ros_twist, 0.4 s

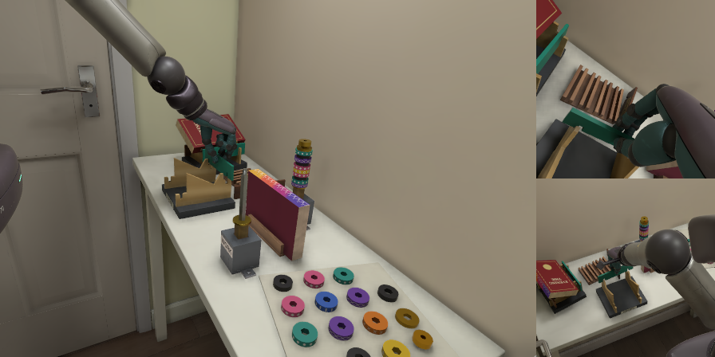R 547 206 111, 6 0 -100, 99 9 6, 0, tips 15 39 124, 25 53 126, 7 55 125, -10 42 56, -22 42 51. Camera 325 -567 414, 39 83 -40, 92 -39 8

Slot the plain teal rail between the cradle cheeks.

twist: {linear: {x: 0.003, y: 0.011, z: -0.017}, angular: {x: 0.03, y: 0.01, z: -0.16}}
gripper: {position: 0.000}
thumb: {thumb_x: 0.003, thumb_y: 0.000, thumb_z: 0.000}
index: {index_x: 0.000, index_y: 0.000, index_z: 0.000}
middle: {middle_x: 0.000, middle_y: 0.000, middle_z: 0.000}
ring: {ring_x: 0.001, ring_y: 0.003, ring_z: -0.003}
little: {little_x: 0.000, little_y: 0.000, little_z: 0.000}
